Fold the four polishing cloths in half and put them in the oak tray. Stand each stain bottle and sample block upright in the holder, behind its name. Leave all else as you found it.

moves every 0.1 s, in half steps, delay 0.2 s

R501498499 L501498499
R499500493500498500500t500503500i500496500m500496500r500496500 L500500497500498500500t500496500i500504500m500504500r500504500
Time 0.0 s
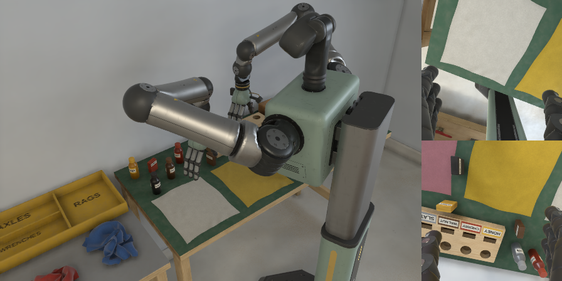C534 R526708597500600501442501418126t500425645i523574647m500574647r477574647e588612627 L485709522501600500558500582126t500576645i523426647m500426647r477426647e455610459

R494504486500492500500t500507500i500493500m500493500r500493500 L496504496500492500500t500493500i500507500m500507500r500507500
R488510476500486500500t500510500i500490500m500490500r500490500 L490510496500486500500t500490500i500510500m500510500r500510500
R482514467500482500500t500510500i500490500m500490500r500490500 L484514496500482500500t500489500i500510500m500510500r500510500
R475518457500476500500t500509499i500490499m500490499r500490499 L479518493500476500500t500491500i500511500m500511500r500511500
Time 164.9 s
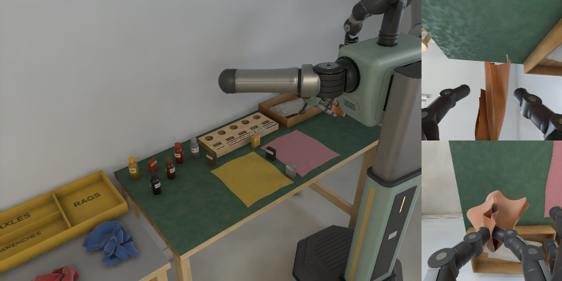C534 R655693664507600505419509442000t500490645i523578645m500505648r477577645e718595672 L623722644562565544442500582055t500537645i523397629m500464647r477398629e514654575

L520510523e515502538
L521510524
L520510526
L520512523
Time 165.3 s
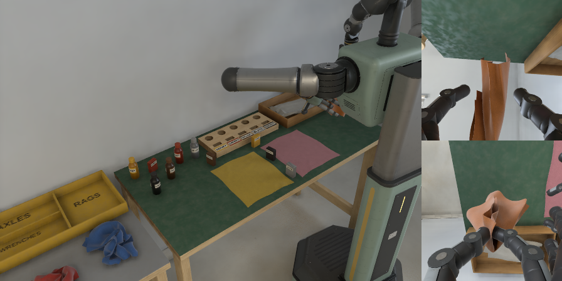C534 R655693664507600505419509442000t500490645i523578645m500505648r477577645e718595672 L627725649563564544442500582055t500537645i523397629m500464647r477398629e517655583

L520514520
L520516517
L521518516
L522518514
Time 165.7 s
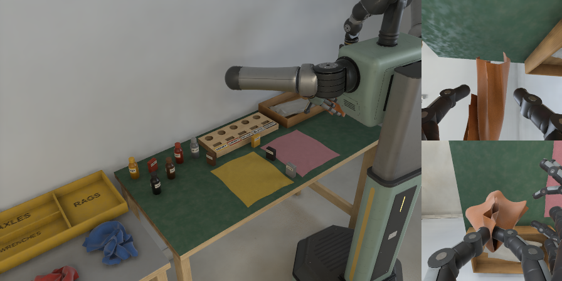C534 R655693664507600505419509442000t500490645i523578645m500505648r477577645e718595672 L631727655563564544442500582055t500537645i523397629m500464647r477398629e521658590

L523520512
L518516510
L514514509
L510508504
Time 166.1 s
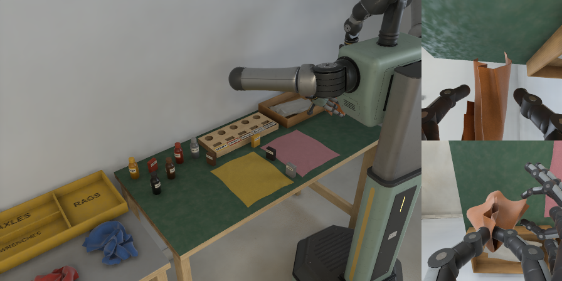C534 R655693664507600505419509442000t500490645i523578645m500505648r477577645e718595672 L636732658563564544442500582055t500537645i523397629m500464647r477398629e525662595

L506504503
hold
hold
hold
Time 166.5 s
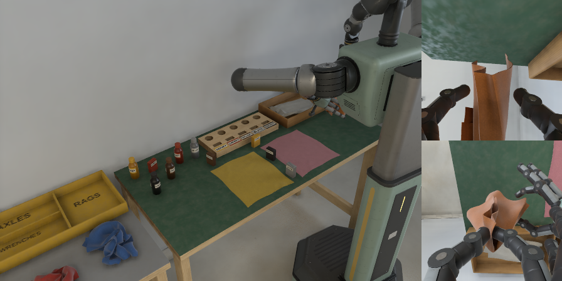C534 R655693664507600505419509442000t500490645i523578645m500505648r477577645e718595672 L638734660563564544442500582055t500537645i523397629m500464647r477398629e527664597

hold
hold
hold
hold
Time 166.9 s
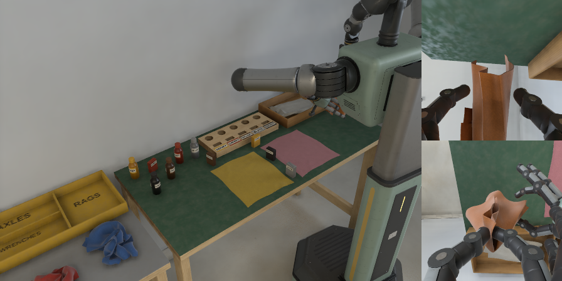C534 R655693664507600505419509442000t500490645i523578645m500505648r477577645e718595672 L638734660563564545442500582055t500537645i523397629m500464647r477398629e527664598

Lt500498500m500502500
Lt500495500m500505500
Lm500505500
Lt500495500m500505500
Lt500495500m500506500
Lt500495500m500506500
Lt500495500m500506500
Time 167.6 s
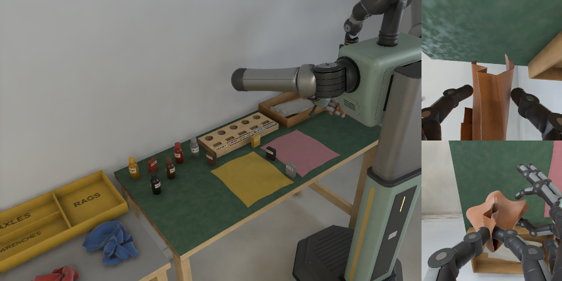C534 R655693664507600505419509442000t500490645i523578645m500505648r477577645e718595672 L638734660563564545442500582047t500533645i523397629m500469647r477398629e527664598

Lt500495500m500506500
Lt500495500m500506500
Lt500495500m500506500
Lt500495500m500506500
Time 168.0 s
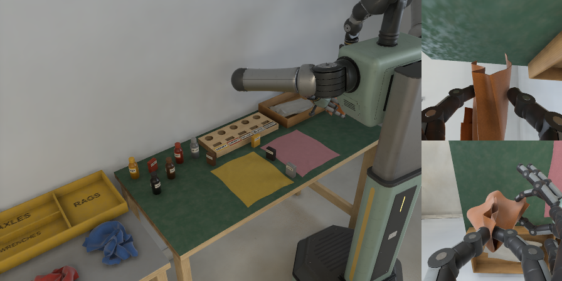C534 R655693664507600505419509442000t500490645i523578645m500505648r477577645e718595672 L638734660563564545442500582035t500528645i523397629m500476647r477398629e527664598

Lt500495500m500506500
Lt500495500m500506500
Lt500495500m500506500
Lt500495500m500506500
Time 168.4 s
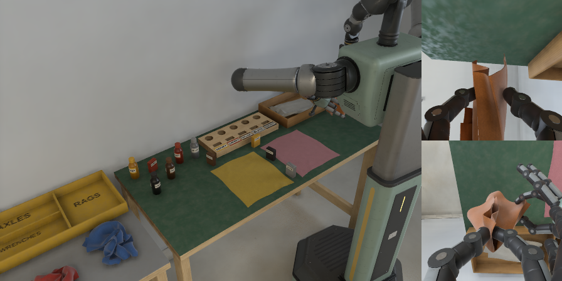C534 R655693664507600505419509442000t500490645i523578645m500505648r477577645e718595672 L638734660563564545442500582022t500523645i523397629m500483647r477398629e527664598

Lt500495500m500506500
Lt500495500m500506500
Lt500495500m500506499
Lt500495500m500506499
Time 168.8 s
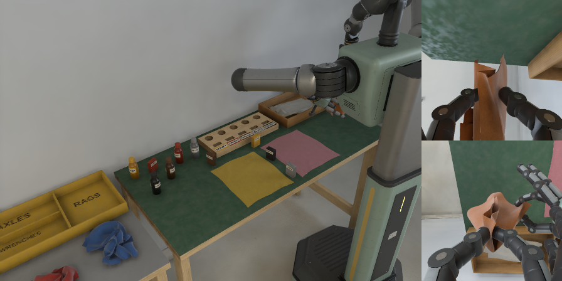C534 R655693664507600505419509442000t500490645i523578645m500505648r477577645e718595672 L638734660563564545442500582010t500517645i523397629m500490647r477398629e527664598

Lt500495500m500506500
Lt500495500m500505500
Lt500494499
Lt500497499m500504498
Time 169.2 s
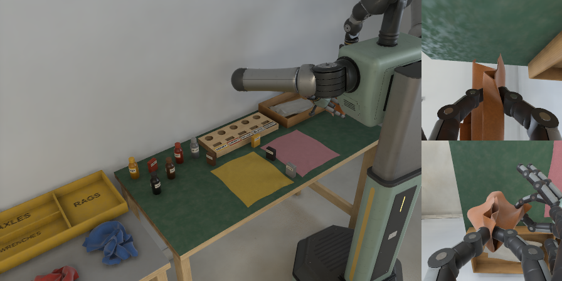C534 R655693664507600505419509442000t500490645i523578645m500505648r477577645e718595672 L638734660563564545442500582001t500513645i523397629m500495647r477398629e527664598

Lt500485493i500503503m500522488r500502502
Lt500474485i500506505m500538473r500505504
Lt500465477i500506505m500548458r500506505
Li500506505m500547459r500506505
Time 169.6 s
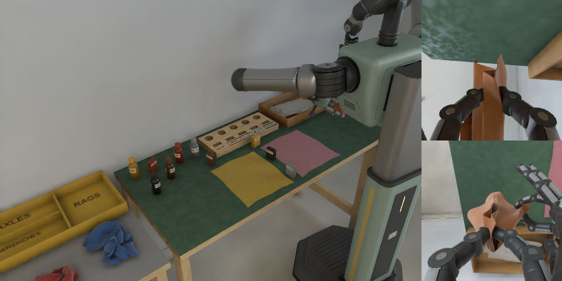C534 R655693664507600505419509442000t500490645i523578645m500505648r477577645e718595672 L638734660563564545442500582000t500513646i523398629m500495648r477398629e527664598

Li500506505r500506505
Li500506505r500507505
Li500507505r500507504
Li500504503r500507504
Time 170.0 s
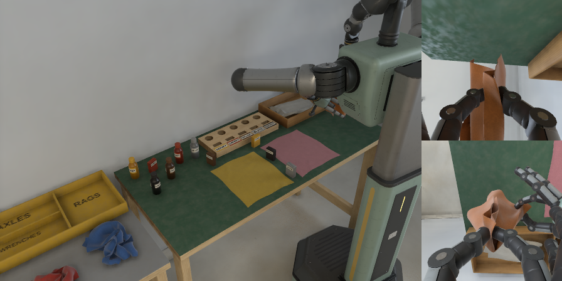C534 R655693664507600505419509442000t500490645i523578645m500505648r477577645e718595672 L638734660563564545442500582000t500512646i523404635m500495647r477405635e527664598

Lr500507504
Li500501501r500507504
Lr500507504
Lr500507503
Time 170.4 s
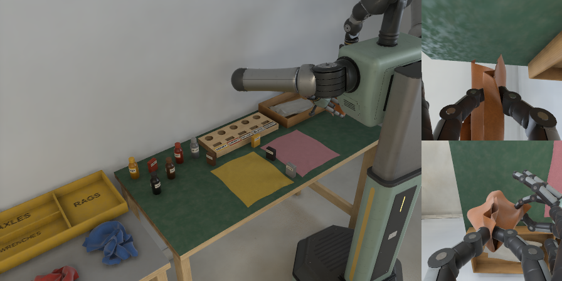C534 R655693664507600505419509442000t500490645i523578645m500505648r477577645e718595672 L638734660563564545442500582000t500512646i523410640m500495647r477413640e527664598

hold
hold
Lr500501501
hold
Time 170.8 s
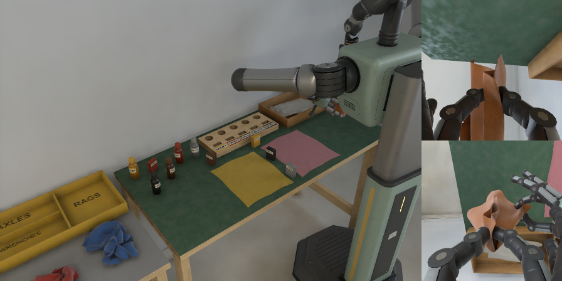C534 R655693664507600505419509442000t500490645i523578645m500505648r477577645e718595672 L638734660563564545442500582000t500512646i523411640m500495647r477422645e527664598

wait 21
R501500499500498500500 L500498497
R501500499500496500500 L499496496499500501500
R503502500500494500500 L497494494497500503500
R504502501500490500500 L497494494497500506500
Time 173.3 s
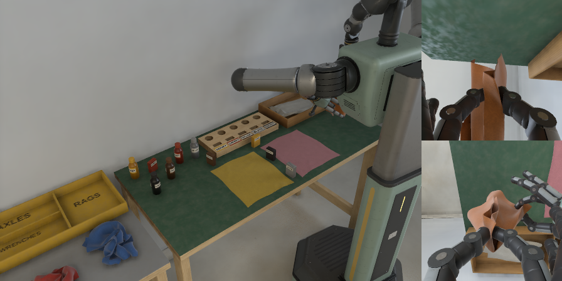C534 R655693664507600505420509441000t500490645i523578645m500505648r477577645e718595672 L638734660563564544442500582000t500512646i523411640m500495647r477422645e527664597

R506504500497486500500 L496492496496500507500
R507504501497484500500 L496490496496500507500
R507506504500484500500 L496488493494500508500
R507506504500482500500 L494486491493500510500e507466518
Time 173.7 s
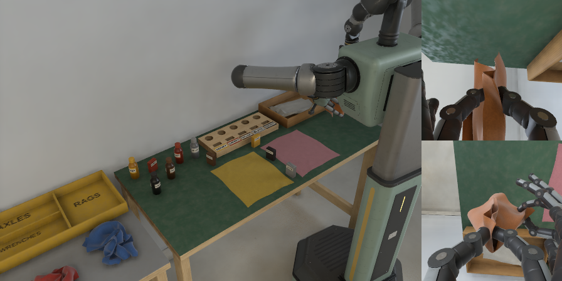C534 R656694665507600504425508434000t500490645i523578645m500505648r477577645e719596673 L637733659560568543442500582000t500512646i523411640m500495647r477422645e527661599

R506506503500480500500 L493486493493500510500e507464518
R507508501499478501500 L492488491493500510500e507468516
R508508503497478500500 L492488491493500510500e510470516
R507508501497480500500 L493488493493500510500
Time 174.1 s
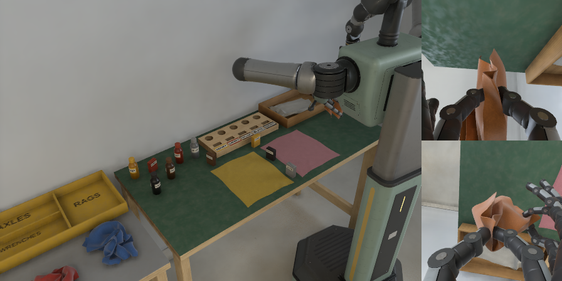C534 R657696667506600505435508424000t500490645i523578645m500505648r477577645e721597673 L635730658555574539442500582000t500512646i523411640m500495647r477422645e528655602

R507508504500480500500 L493488493493500510500
R507508501499480501500t500531480m500452458 L492488491493500510500
R504506501499480501500e506504500 L492486491494500508500
R504506501499480499500 L492486491494500508500
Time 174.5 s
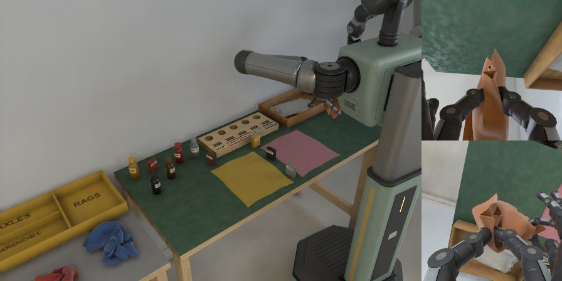C534 R659698668505600504448506415000t500492643i523578645m500505648r477577645e723599674 L634728656549580535442500582000t500512646i523411640m500495647r477422645e530648605

R506508500499478499500 L493488493493500510500
R506506503499478501500 L493488493493500510500
R507506504499480501500 L494488494493500510500
R507506504497480500500 L494488494493500510500
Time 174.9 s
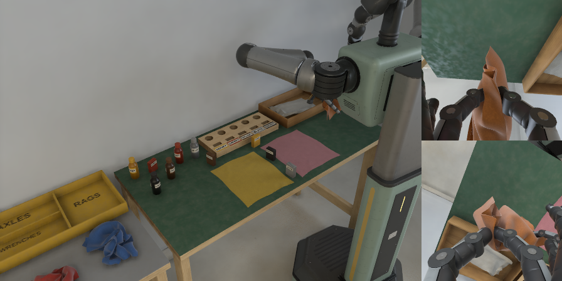C534 R660699669505600504462505408000t500492643i523578645m500505648r477577645e725600674 L632726655544584531442500582000t500512646i523411640m500495647r477422645e533642608

R507506504499480501500 L493488496493500510500
R504506504499480501500 L492488494493500510500
R504506504500480500500 L493488493493500510500
R504506504500480500500 L494488494496500510500
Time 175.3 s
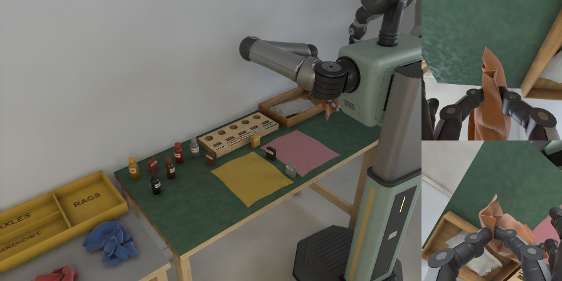C534 R662701671503600502477503403000t500492643i523578645m500505648r477577645e727602674 L630724654537589526442500582000t500512646i523411640m500495647r477422645e536637611

R503506503499480501500e499500499 L496490496493500510500
R501506501499480501500 L494490497493500510500
R497506503500480500500 L494488494493500510500
R496508501500480500500 L493490493493500510500
